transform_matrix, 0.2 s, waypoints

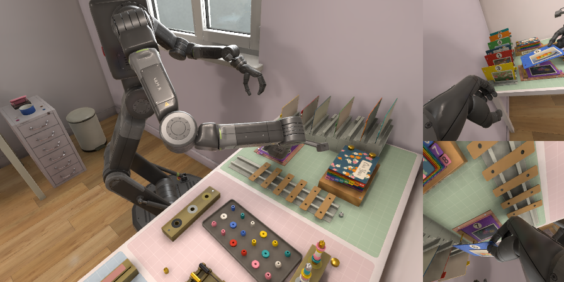R 428 -402 100, 54 80 -26, -36 -5 -93, 0, tips 15 38 124, 17 50 125, 6 45 63, -10 42 56, -22 42 51. L 491 -41 116, -6 -37 -93, -80 58 -18, 31, tips 15 -24 124, 21 -70 125, 4 -69 125, -12 -70 122, -28 -72 109. Base. Camera 1 -998 644, 21 77 -60, 95 -31 -7
right matrix: 0.760 -0.363 0.539 0.428 -0.594 -0.053 0.803 -0.402 -0.263 -0.930 -0.256 0.100; gripper: 0.000; thumb: 0.015 0.038 0.124; index: 0.017 0.050 0.125; middle: 0.006 0.045 0.063; ring: -0.010 0.042 0.056; little: -0.022 0.042 0.051
left matrix: -0.600 -0.797 -0.065 0.491 -0.727 0.578 -0.371 -0.041 0.333 -0.176 -0.926 0.116; gripper: 0.031; thumb: 0.015 -0.024 0.124; index: 0.021 -0.070 0.125; middle: 0.004 -0.069 0.125; ring: -0.012 -0.070 0.122; little: -0.028 -0.072 0.109
base: 0.000 0.000 0.000

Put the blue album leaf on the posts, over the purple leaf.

right matrix: 0.760 -0.363 0.539 0.428 -0.593 -0.048 0.804 -0.401 -0.265 -0.931 -0.252 0.097; thumb: 0.016 0.049 0.121; index: 0.019 0.040 0.121; ring: -0.011 0.042 0.056; little: -0.021 0.042 0.051
left middle: 0.004 -0.070 0.125
